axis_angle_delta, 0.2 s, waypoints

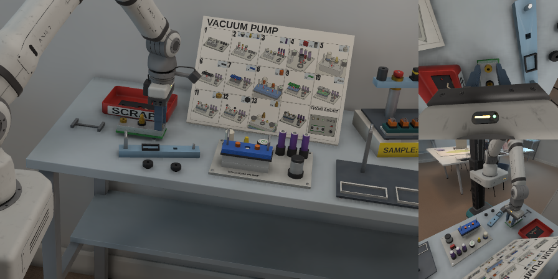R 577 -290 43, 1 -1 -100, -100 8 -1, 36. Base. Camera -1063 -479 863, 89 3 -46, 7 -99 7

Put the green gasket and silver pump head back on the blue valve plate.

position: 0.0 0.3 0.9; rotation: -0.15 -0.98 -0.10 0.1; gripper: 7.3
